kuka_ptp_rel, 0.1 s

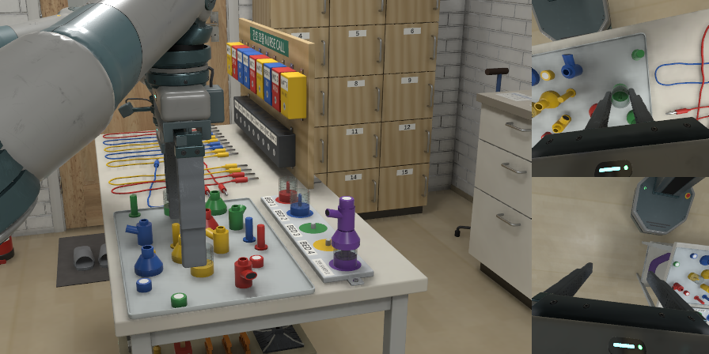R joints 106 66 -82 125 -71 105 -118, 445 -347 251, 0 0 -100, 0 100 0, 128. L joints 99 59 -108 125 -93 78 -114, 485 304 54, 0 0 -100, 0 100 0, 40. Torso joints 640. Base. Camera 379 -1045 540, 21 93 -31, 97 -23 -1

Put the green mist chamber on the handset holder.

L: PTP_REL {A1 0.40, A2 -2.18, A3 1.03, A4 -2.85, A5 1.54, A6 0.76, A7 -0.81}
L: GRIP(30.7)
